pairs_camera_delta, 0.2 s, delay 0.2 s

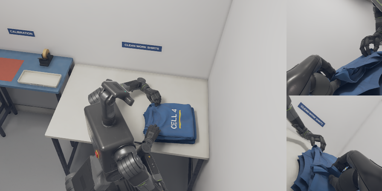R 62 230 1842, 21 5 98, 32 -95 -2, 2, tips 17 43 122, 22 60 126, 4 59 125, -13 55 122, -27 55 109. L 87 67 2004, 38 92 -8, -43 25 87, 1, tips 19 -43 122, 19 -60 125, 4 -57 125, -12 -53 122, -27 -54 109. Base. Camera 2444, 4 -65 -76

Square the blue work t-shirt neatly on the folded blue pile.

R: position x=-2 y=+8 z=-3 rotation rx=+7.7 ry=+1.9 rz=-2.4 grip=-2 thumb thumb_x=+2 thumb_y=+21 thumb_z=-10 index index_x=-2 index_y=-18 index_z=-7 middle middle_x=+1 middle_y=-9 middle_z=-4 ring ring_x=+1 ring_y=-2 ring_z=+0 little little_x=+0 little_y=+0 little_z=+0 | L: position x=+0 y=+0 z=+0 rotation rx=+0.1 ry=+0.0 rz=+0.0 grip=-1 thumb thumb_x=+0 thumb_y=-23 thumb_z=-12 index index_x=+1 index_y=+17 index_z=-7 middle middle_x=+0 middle_y=+6 middle_z=-3 ring ring_x=+0 ring_y=+0 ring_z=+0 little little_x=+0 little_y=+0 little_z=+0 | base forward=+0 left=+0 turn_left=+0.0
